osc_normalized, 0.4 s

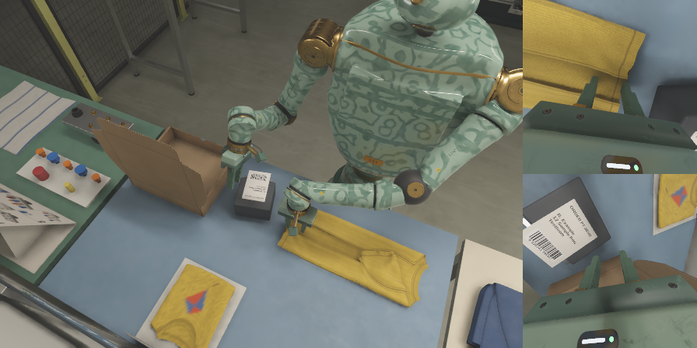R 371 -370 147, 40 0 -92, 92 -1 40, 34. L 370 -153 21, 0 0 -100, -1 -100 0, 41. Base. Camera 854 -15 1060, -49 -26 -83, -43 90 -3

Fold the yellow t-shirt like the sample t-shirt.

[0.000, 0.000, 0.000, 0.000, 0.000, 0.000, 0.38, 0.001, 0.002, -0.009, 0.000, 0.000, 0.000, 0.25, 0.000, 0.000, 0.000]
